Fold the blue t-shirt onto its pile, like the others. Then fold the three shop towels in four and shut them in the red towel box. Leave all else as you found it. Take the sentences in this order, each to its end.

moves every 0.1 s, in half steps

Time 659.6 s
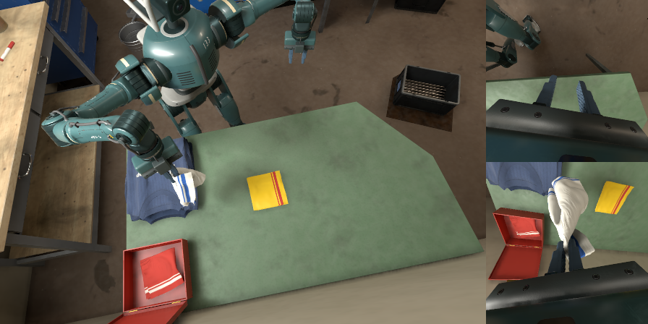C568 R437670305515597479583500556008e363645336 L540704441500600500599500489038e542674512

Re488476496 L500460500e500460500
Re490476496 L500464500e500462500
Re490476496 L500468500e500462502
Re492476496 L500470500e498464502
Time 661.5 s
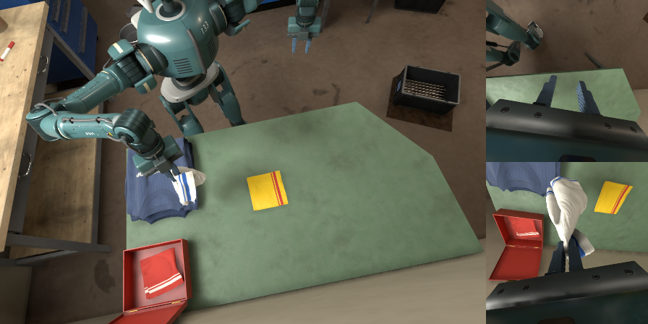C568 R438669306514597479583500555008e360636336 L542692440500600500599500488038e545660512

B503514492
B504517491
B504519489
B504521487
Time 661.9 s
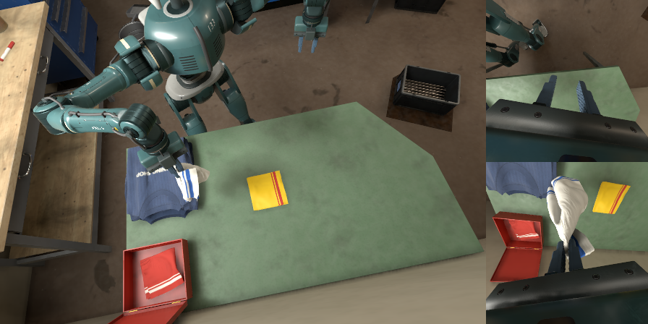C568 R440669309514597478585500553008e364636342 L548692440500600500599500485038e553660512

B505523486
B506525486
B506527485
B506529483
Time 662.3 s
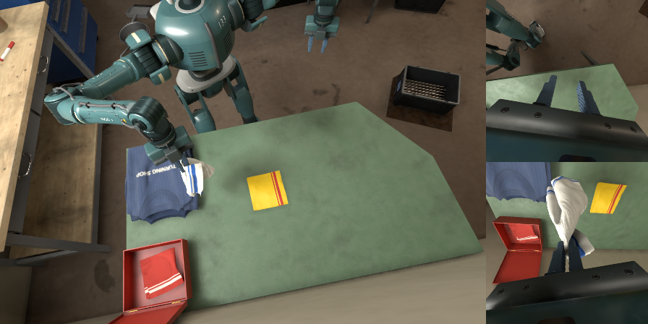C568 R444669313513597478587500549008e369636349 L557692440500600500598500481038e566660511

B507531482
B507532481
B507533481
B508535480
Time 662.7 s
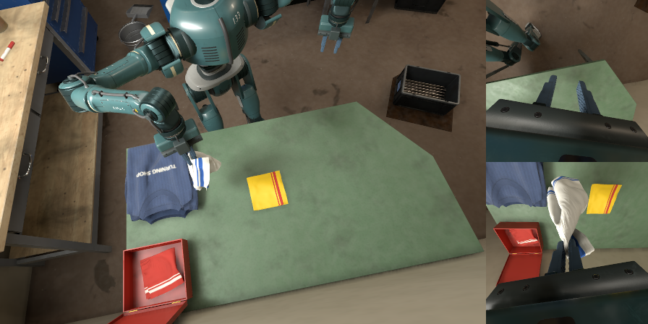C568 R450669319512597477590500544007e376636359 L571692438500600500597500475038e583660509

B508536479
B508537478
B509537478
B509538478
